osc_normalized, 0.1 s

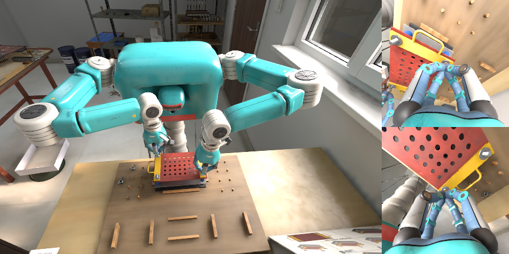R 295 -72 127, 0 0 -100, -6 -100 0, 3, tips 0 -8 122, 9 0 123, 0 8 123, -9 0 123. L 400 95 120, 2 -12 -99, 29 95 -11, 1, tips 0 8 122, 9 0 122, 0 -7 122, -5 0 120. Base. Camera 767 -1 671, -73 10 -67, 12 99 1

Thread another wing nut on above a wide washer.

[-0.001, 0.002, -0.002, 0.000, 0.000, 0.000, 1.00, 0.000, 0.000, 0.000, 0.000, 0.000, 0.000, 0.000, 0.000, 0.000, 0.000, 0.000, 0.000, 0.000, 0.000, 0.000, 0.000, 0.000, 0.000, 1.00, 0.000, 0.000, 0.000, 0.000, 0.000, 0.000, 0.000, 0.000, 0.000, 0.000, 0.000, 0.000, 0.000, 0.000, 0.000]
